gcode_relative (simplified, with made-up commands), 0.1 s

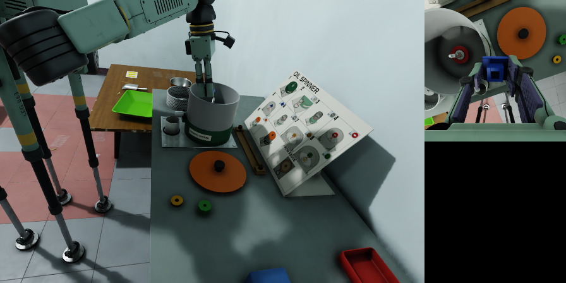R 636 -16 232, 25 -1 -97, -4 -100 1, 39. Base. Camera 679 -647 505, 1 80 -59, 98 12 17

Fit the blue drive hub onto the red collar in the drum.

G91 G1 X3.9 Y16.8 Z1.5 A-0.3 B2.1 C2.9 S30.6
